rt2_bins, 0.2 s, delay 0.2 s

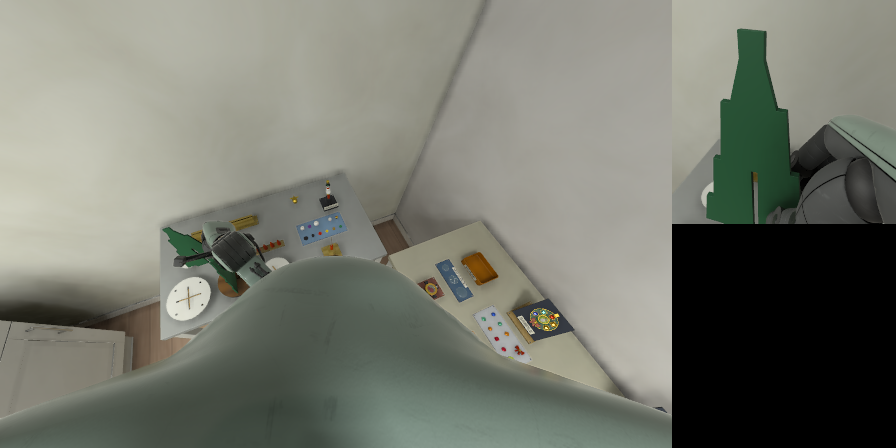R 362 383 1091, -15 50 -85, 96 29 0, 0, tips 20 48 149, 30 65 150, 9 66 149, -13 51 67. Base. Camera 96 0 1728, 49 0 -87, -1 -100 0

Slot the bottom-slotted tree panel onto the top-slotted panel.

0 128 128 108 128 128 128 255 128 128 128 128 129 128 128 128 128 128 128 128 128 128 128
